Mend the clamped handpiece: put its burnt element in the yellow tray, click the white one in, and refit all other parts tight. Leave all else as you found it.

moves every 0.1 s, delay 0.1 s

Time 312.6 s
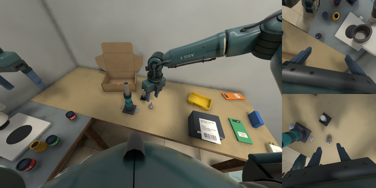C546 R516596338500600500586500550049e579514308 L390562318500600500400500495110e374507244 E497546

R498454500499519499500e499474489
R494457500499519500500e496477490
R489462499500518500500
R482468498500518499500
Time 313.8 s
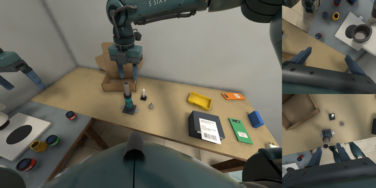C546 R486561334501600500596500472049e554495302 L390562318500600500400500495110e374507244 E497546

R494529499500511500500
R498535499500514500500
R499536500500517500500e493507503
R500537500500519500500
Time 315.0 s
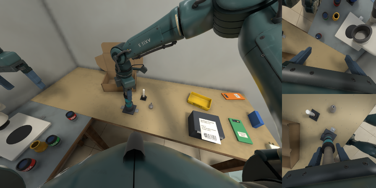C546 R484589334500600500539500408046e544501304 L390562318500600500400500495110e374507244 E497546

R500500500500538499500e494495495
R500500500499532499500
R500499501500518500460
R500499500500495500460
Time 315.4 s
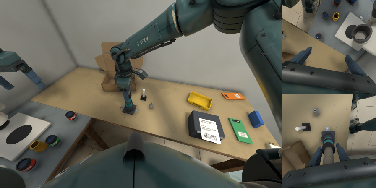C546 R484589334500600499489500401046e541499302 L390562318500600500400500495110e374507244 E497546

R500500499500473500460
R500501500500458501500
R500500500500451501500
R500500500500449500500
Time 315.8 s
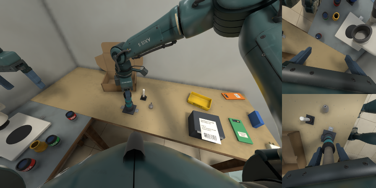C546 R484589334500600500533500406043e544501304 L390562318500600500400500495110e374507244 E497546

R499500498500448500460
R500500498500447500500
R500500498500448500500
R500500497500448500500
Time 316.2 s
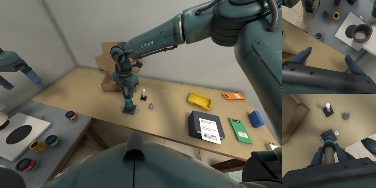C546 R484588334500600500589500455039e548506307 L390562318500600500400500495110e374507244 E497546

R500500497500448501500
R500500497500448501500
R501500497500448501500e506508504
R501500497500448501500
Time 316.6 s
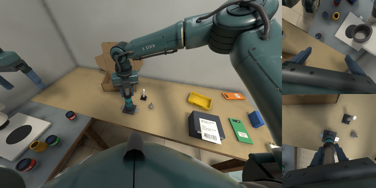C546 R483588334501600500595499531039e551511310 L390562318500600500400500495110e374507244 E497546

R501500497500448501500
R501500497500448501500
R501500498500448501500
R501500498499448501500
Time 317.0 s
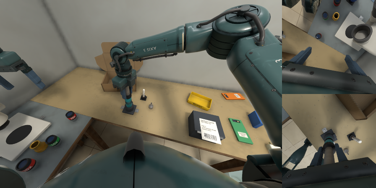C546 R483588334500600501546499589039e553515311 L390562318500600500400500495110e374507244 E497546

R501500498499448501500
R502500498500448501500e504505502
R502500498500448501500
R502500498500449501500
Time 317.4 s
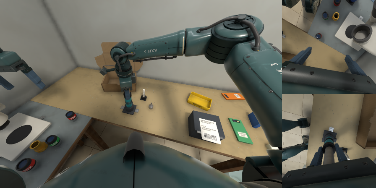C546 R483588334500600501470499595039e554519312 L390562318500600500400500495110e374507244 E497546

R501500499500449501500
R501500499500448501500
R501500499500448501500
R501500499500448501500
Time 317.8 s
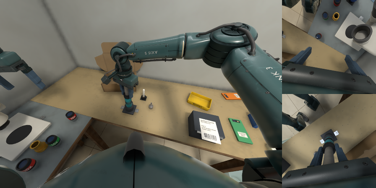C546 R483588334500600500412500547039e555522314 L390562318500600500400500495110e374507244 E497546

R501500499500448501500
R501500499500449501500
R501500499500448501500e502504501
R501500499500448501500
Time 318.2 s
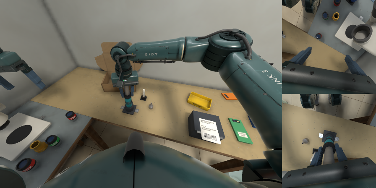C546 R484588334500600500404500472039e556525314 L390562318500600500400500495110e374507244 E497546

R500500499500451501500
R500500499499459501500
R500500499499471501500
R500500499499485501500
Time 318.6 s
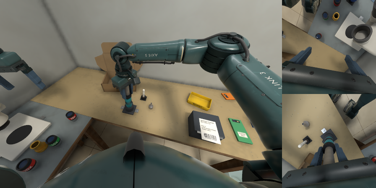C546 R484588334501600500442501418039e556527314 L390563318500600500400500495110e374507244 E497546

hold
hold
R500500499499513501510
R500500499499528501508
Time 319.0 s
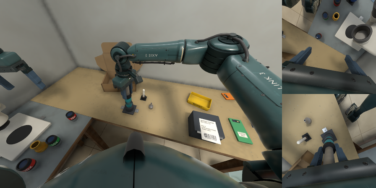C546 R484588334501600500447500415040e556528315 L390563318500600500400500495110e374507244 E497546

R500500500499540500500e500494499
R500500500500548500500
R499500500500551500500
R500500500500551500500
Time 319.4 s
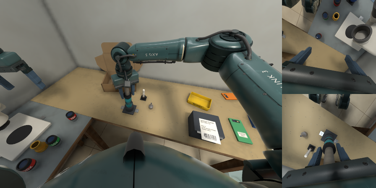C546 R484589334500600500407500463047e556526314 L390563318500600500400500495110e374507244 E497546

R500500500499552500500
R500500500499552500500e499491498
R500500500500551499500
R500499500500552499500
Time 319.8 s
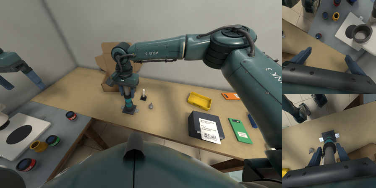C546 R484589334500600500408500538047e555523314 L390563318500600500400500495110e374507244 E497546

R500500500500552500500
R500500500500552500500
R500500500500551500500
R500500500499551500500
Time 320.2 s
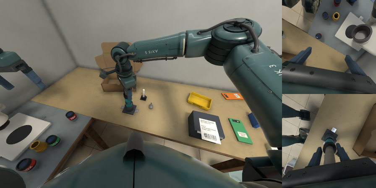C546 R484588334500600500461500592047e555520313 L390562318500600500400500495110e374507244 E497546

R500500500499552499500e496490497
R500500500500552499500
R500500500500552499500
R500500500500552500500
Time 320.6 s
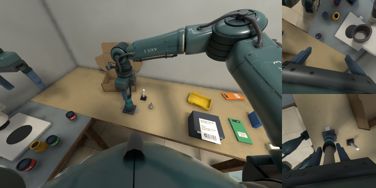C546 R484589334500600500537500593047e553517312 L390563318500600500400500495110e374507244 E497546

R500500500500552500500
R500500500500551500500e494487495
R500500500500552499500
R500499500500552499500
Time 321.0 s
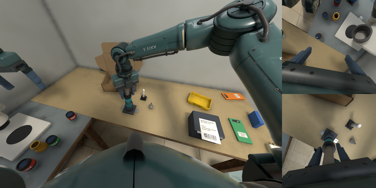C546 R484589334500600500592500540047e552512310 L390562318500600500400500495110e374507244 E497546

R500500500500552500500
R500500500500551500500
R500500499499551499500
R500500500499552500500
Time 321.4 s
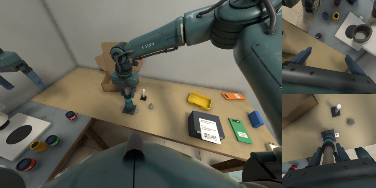C546 R484588334500600500593500464047e549508308 L390562318500600500400500495110e374507244 E497546

R500500500500552500500
R500500500500551499500
R500500500500552499500
R500500500500550500500e488487491
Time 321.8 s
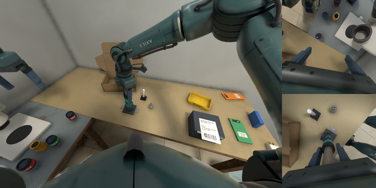C546 R484589334500600500541500409047e546503306 L390562318500600500400500495110e374507244 E497546

R500500500499543500500
R500499500499531500460
R500500500500506500460
R500500500500480500460
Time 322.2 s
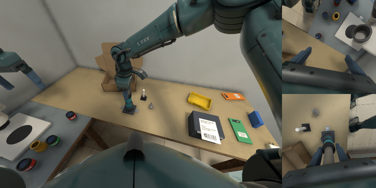C546 R484589334500600500487500401040e542499302 L390563318500600500400500495110e374507244 E497546

R500500498500461500490
R500500498500451500490
R500500498500447500490
R500500498500447501500
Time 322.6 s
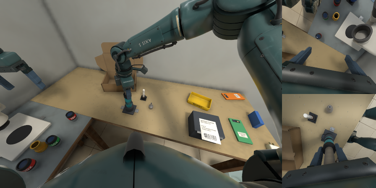C546 R484588334500600500544500410039e545502305 L390563318500600500400500495110e374507244 E497546

R500500498500447501500
R500500497500447501500
R500500497500446501500
R500500497500446501500
